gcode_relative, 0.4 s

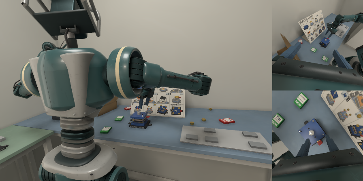R 429 -130 137, 17 29 -94, 91 -41 4, 52. L 330 231 428, 48 -67 -56, -85 -51 -12, 110. Base. Camera -403 -414 419, 91 36 -20, 35 -93 -8

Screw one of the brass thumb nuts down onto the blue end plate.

T1 G91 G1 X9.7 Y-52.6 Z-6.8 A-5.0 B-2.1 C14.5 S52.1
